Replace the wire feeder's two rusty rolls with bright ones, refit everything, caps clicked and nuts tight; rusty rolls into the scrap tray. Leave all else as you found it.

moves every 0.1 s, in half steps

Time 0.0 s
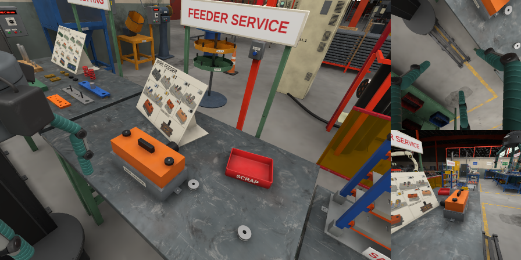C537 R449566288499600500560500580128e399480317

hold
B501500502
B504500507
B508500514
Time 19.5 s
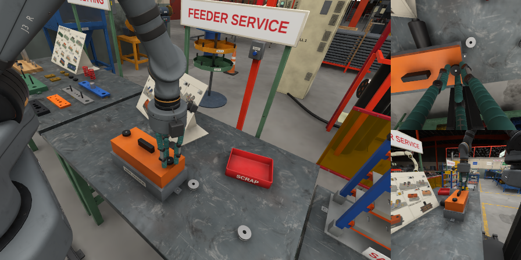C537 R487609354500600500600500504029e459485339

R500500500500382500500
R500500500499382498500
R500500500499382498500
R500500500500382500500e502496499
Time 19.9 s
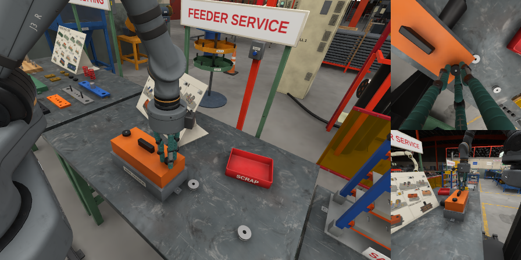C537 R487609354500600500559500581028e460484339

R500500500500382500500
R500500500499382498500
R500500500499382498500
R500500500500382500500
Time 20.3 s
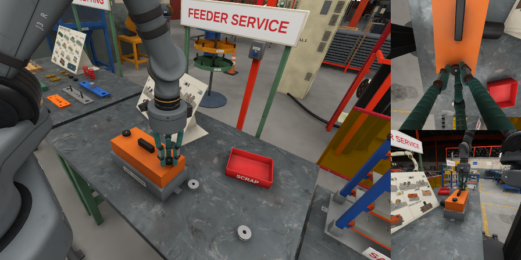C537 R487609354500600500474500596028e462483339

R500500500499382498500
R500500500499382498500
R500500500499382498500
R500500500499382498500
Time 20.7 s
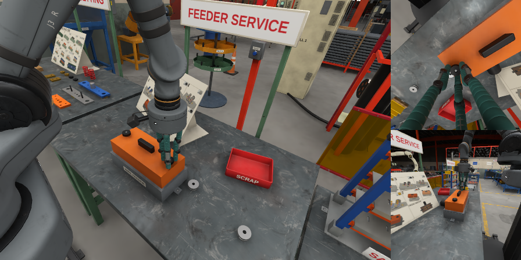C537 R487609354500600500413500550028e464482340

R500500500499382498500
R500500500499382498500
R500500500499384498500e504498502
R500500500499382498500
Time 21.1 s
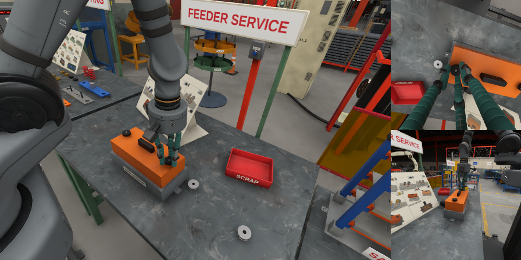C537 R487609354500600500412500453028e466481340

R500500500499382498500
R500500500499382498500
R500500500499382498500
R500500500499390498500
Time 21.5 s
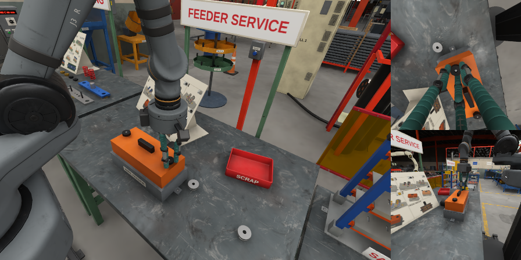C537 R487609354499600500482500402028e469480340

R499500498499432498500
R499500498500476500500
hold
hold
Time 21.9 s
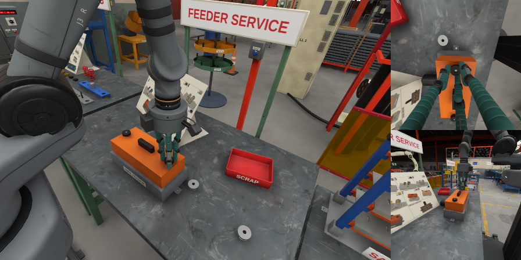C537 R487609354500600500512500401028e470480340

R500500500500550500510
R500500500500600500500e483506500
R500500500500618500500
R497500500500618500500
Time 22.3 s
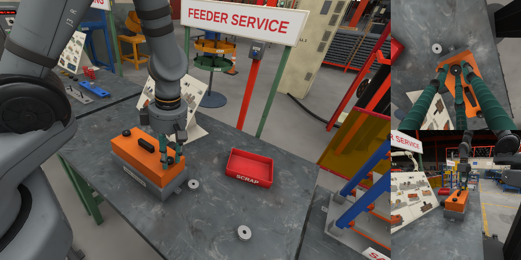C537 R486609354499600500455500411038e468481340

R500500500500618500500
R502500499500618500500
R500500500500618500500
R500500500500618500500
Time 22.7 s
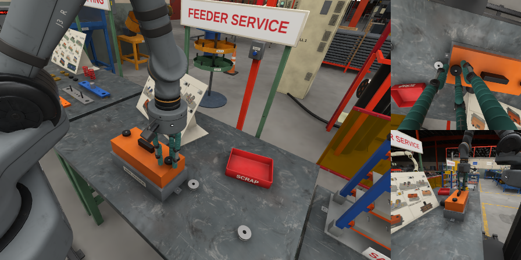C537 R486609354500600500402500480038e466481340

R500500500500618500500
R500500500500616500500
R500500500500616500500
R500500500500618500500
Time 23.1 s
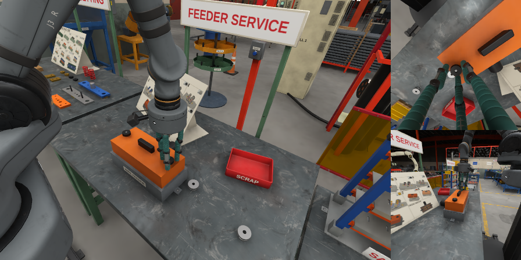C537 R486609354500600500423500564038e464482340

R500500500500618500500
R500500500500616500500e482508496
R500500500500618500500
R500500500500618500500
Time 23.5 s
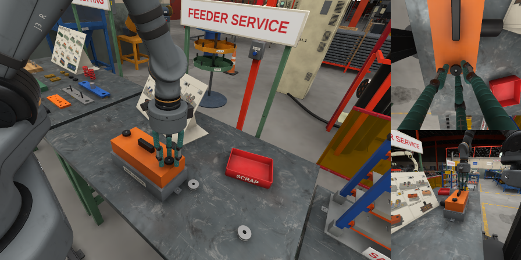C537 R486609354499600500502500600038e461484339

R500500500500618500500
R500500500500618500500
R500500500500618500500
R500500500499616498500
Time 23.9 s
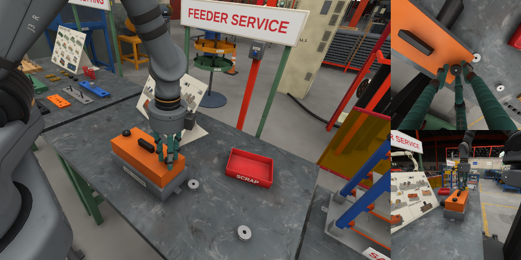C537 R486609354499600500580501560038e460485339

R500500500499616498500
R500500500500618500500
R500498500502618499500
R500498500500602500481
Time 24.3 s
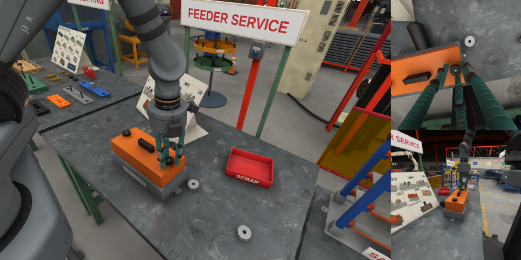C537 R487609354500600500597500476038e458485338

R500500500500518500500
R500502500500428500500
R500500500500390500500
R500500500499382498500
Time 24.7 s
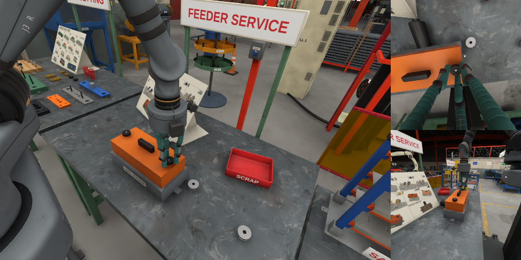C537 R487609354500600500600500504029e459485338

R500500500499382498500
R500500500500380500500e506500501
R500500500498382501500
R500500500499382498500
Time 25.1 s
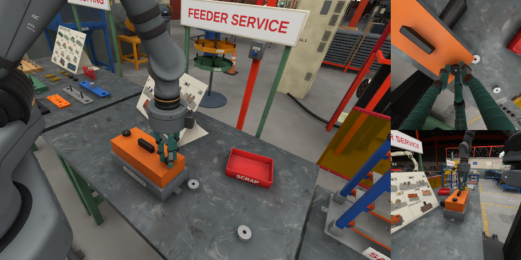C537 R487609354500600500559500581028e460484339

R500500500500382500500
R500500500498382501500
R500500500499382498500
R500500500499382498500
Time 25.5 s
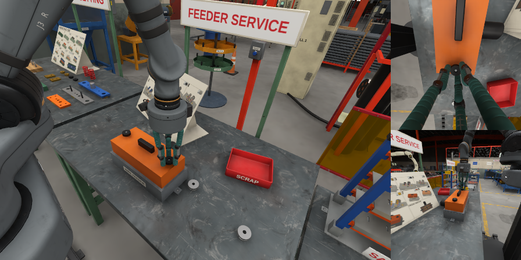C537 R487609354500600500473500596028e462483339

R500500500497382500500
R500500500498384501500
R500500500500382500500e506500501
R500500500499382498500
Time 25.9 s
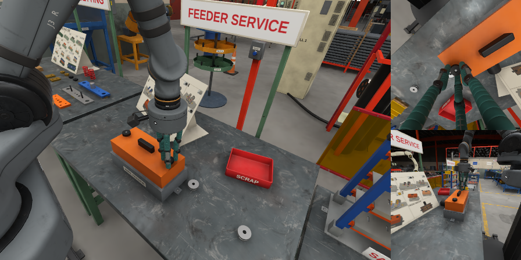C537 R487609354500600500408500540028e464482340

R500500500499382498500
R500500500499382498500
R500500500499382498500
R500502500499382498500
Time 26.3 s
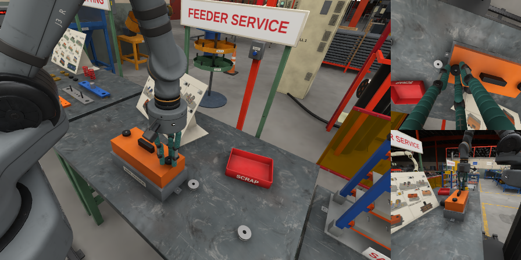C537 R487609354500600500412500453028e466481340

R500502500499382498500
R500502500499382498500
R500502500499382498500
R500502500499390498500
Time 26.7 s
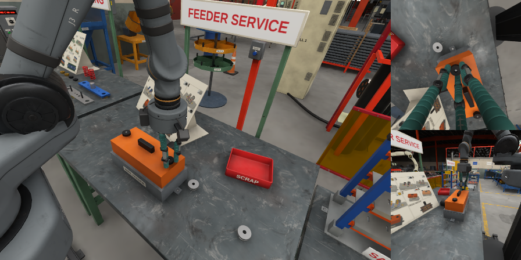C537 R487608354500600500481500402028e469480340

R500502500500432500500
R500502500500476500500
hold
hold
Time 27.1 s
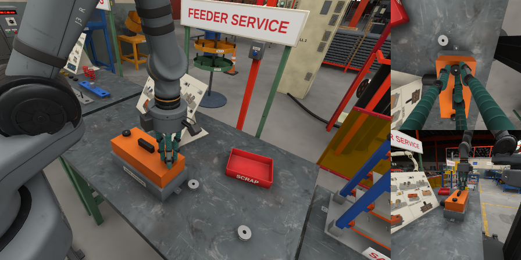C537 R487608354500600500512500401028e470479340

R500502500500548500510e487504500
R500502500500596500500
R499500498500612500500
R500498500500612500500
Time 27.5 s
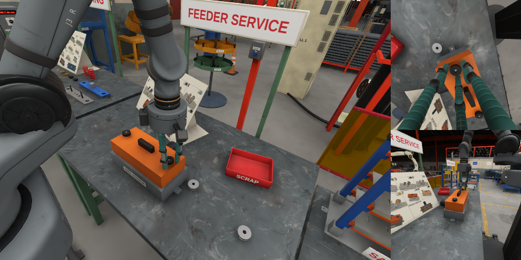C537 R486609354500600500457500410038e468480340

R500500500500610500500
R500500500500610500500
R500500500500610500500
R500500500500612500500
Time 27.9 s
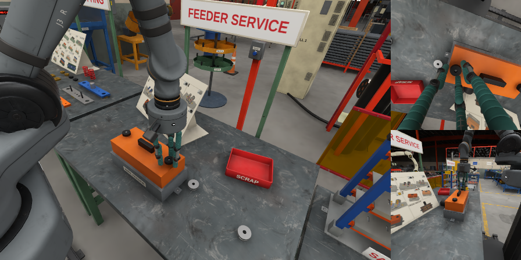C537 R486609354500600500404500472038e465481340

R500500500500612500500
R500500500500610500500
R500500500500610500500
R500500500500612500500
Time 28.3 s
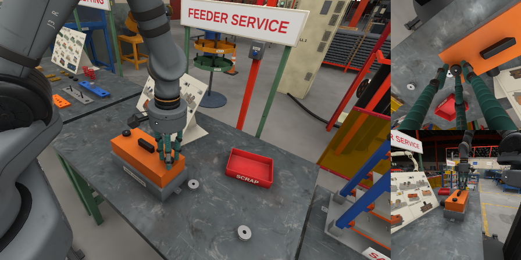C537 R486609354500600500415500553038e464482340

R500500500500612500500
R500500500500610500500
R500500500500610500500e485506496
R500500500502610499500
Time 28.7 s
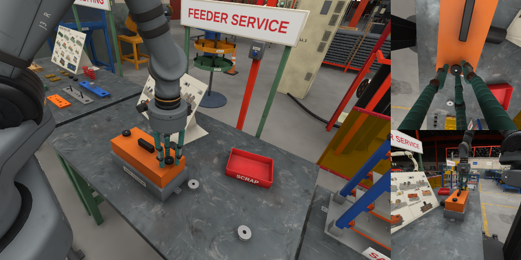C537 R487609354499600500484500599038e461483339

R500500500502610499500
R500500500500610500500
R500500500500610500500
R500500500500610500500
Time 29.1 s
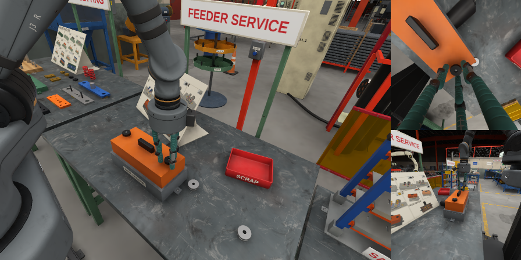C537 R487609354500600500563500578038e460484339

R500500500500612500500
R500500500500612500500
R500500500500610500500
R500498500500602500481
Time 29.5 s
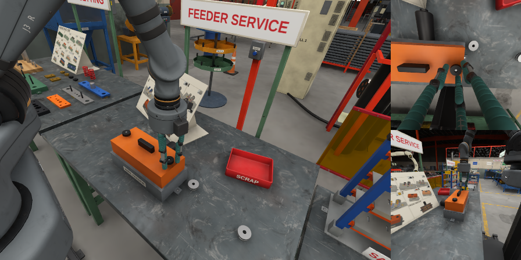C537 R486609354500600500600500504038e459485338

R500498500500564500500
R500500500500522500500
hold
hold
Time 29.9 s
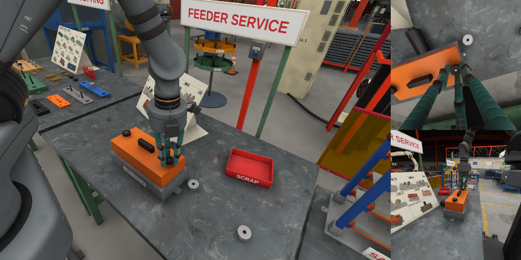C537 R487609354500600500597500476029e458485338

hold
hold
hold
hold
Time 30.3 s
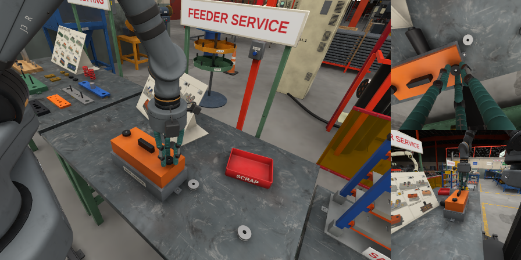C537 R487609354500600500597500476028e458485338

hold
R500500500500454500500
R500500500500406500500
R500500500499390498500
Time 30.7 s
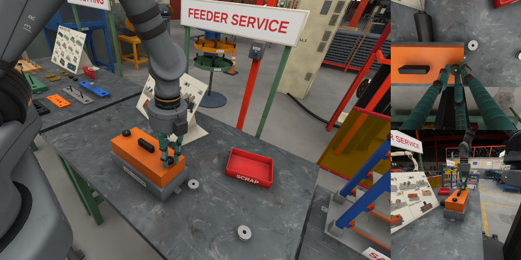C537 R487608354500600500598500521028e459485338

R499500498499390498500e498502501
R499500498500388500500
R499500498499388498500
R500502500499388498500
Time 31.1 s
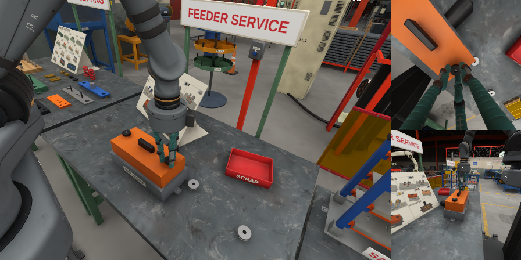C537 R487608354500600500549500587028e459484339

R500500500500390500500
R500500500499390498500
R500502500499388498500
R500502500499388498500
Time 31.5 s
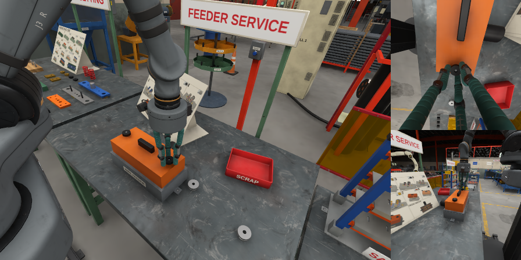C537 R487608354500600500468500595028e461483339

R500502500499388498500
R500502500499390498500
R500502500499390498500
R500502500499388498500
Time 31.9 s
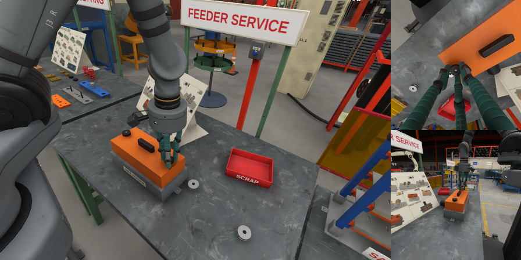C537 R487608354500600500408500539028e463482340

R500502500499388498500
R500502500500388500500e506500501
R500502500499388498500
R500500500499388498500
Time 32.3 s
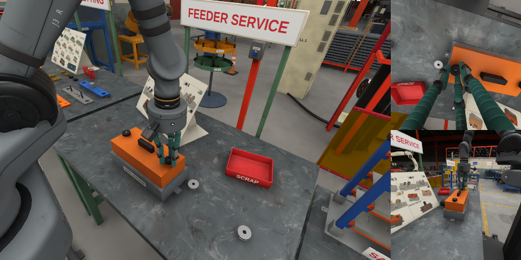C537 R487608354500600500406500466028e465481340

R500500500500388500500
R500500500499388498500
R500498500499390498500
R500498500500390500500
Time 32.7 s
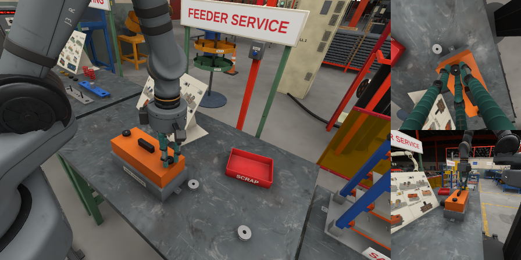C537 R486608354500600500473500404028e467480340

R500498500500396500500
R500500500500436500500
R500500500500478500500
hold
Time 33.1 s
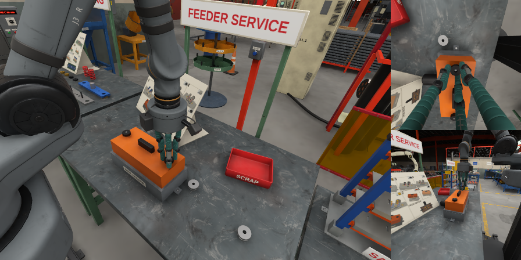C537 R486608354500600500513500401028e469479340

hold
R500490500
R500480500500504500500
R505472496500516500500
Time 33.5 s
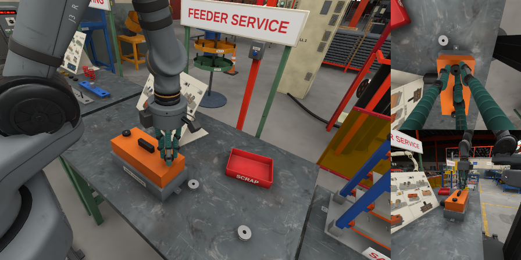C537 R487605354500600500510500400028e467478338

R513470490500534500500
R534488475500560500500
R555512459500584500500
R561538455500596500500
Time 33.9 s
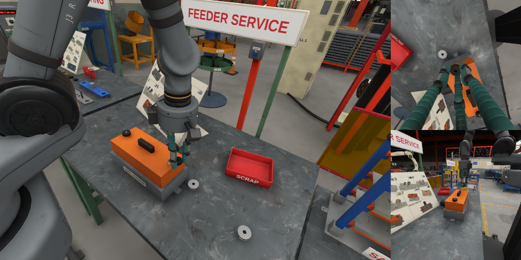C537 R495604347500600500459500409028e470477334

R558558457500602500500e568544497
R551570462500604500500
R545574464499604498500
R547574463499604498500
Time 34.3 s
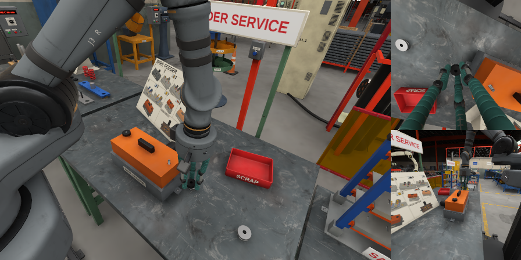C537 R506620339499600500406499465028e486488333

R547574465499602498500
R540572470500596497500
R530566477500584497500
R518552487500556497500
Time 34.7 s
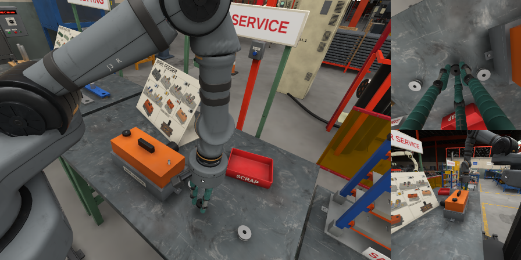C537 R514635333499600500405499531028e499502330

R509536496499528498500e506534501
R502518499499512498500e497518502
hold
hold
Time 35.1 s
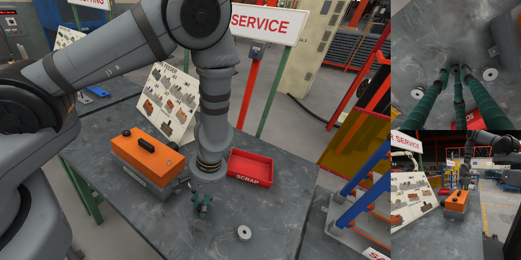C537 R514639332500600500408500539028e500507330

hold
R501500502500500500514
hold
hold
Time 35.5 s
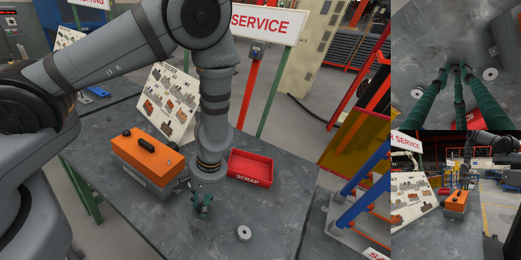C537 R514639333500600500408500539035e500507330

hold
hold
hold
R500496500
R498476501500506500500
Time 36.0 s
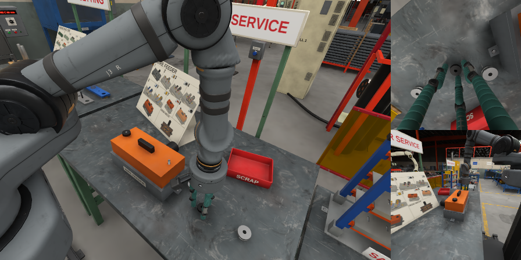C537 R515638333500600500408500539042e500507330

R494452502500516500500
R481434512500538500500
R466424525501560502500
R455420536501570502500
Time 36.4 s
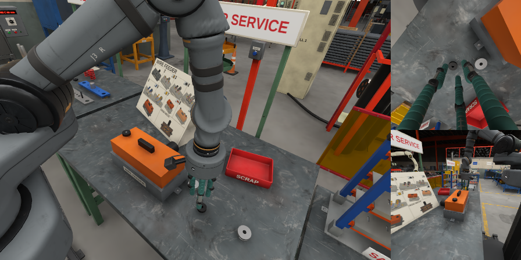C537 R511625335500600500422500563042e490495330

R445420541500574500500
R444422542498576501500
R442424543500576503500
R434440549501576502500
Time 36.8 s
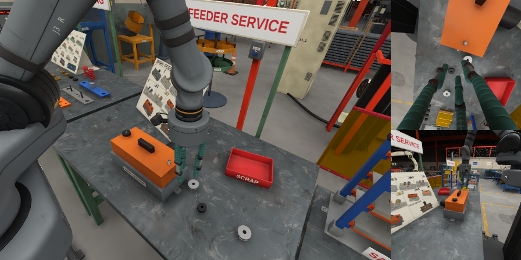C537 R499607344500600500468500595042e470483333

R426458555501576502500
R420474560501576502500
R416486565501576502500
R416492565501576502500
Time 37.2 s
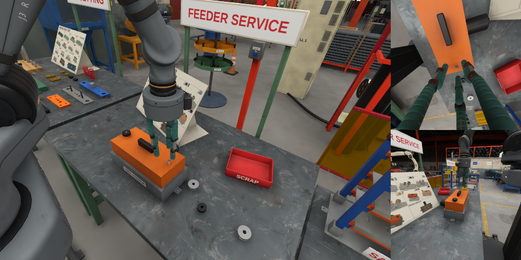C537 R482601357500600500525500597042e452479338

R416494565501576502500
R415496563501576502500
R416496565501576502500
R415496563501576502500
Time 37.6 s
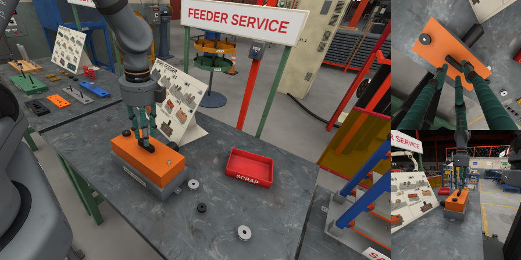C537 R463600371500600500574500567042e439479344

R418498564501574502500
R421500558501570502500
R431504551501564502500
R455516536503548500500
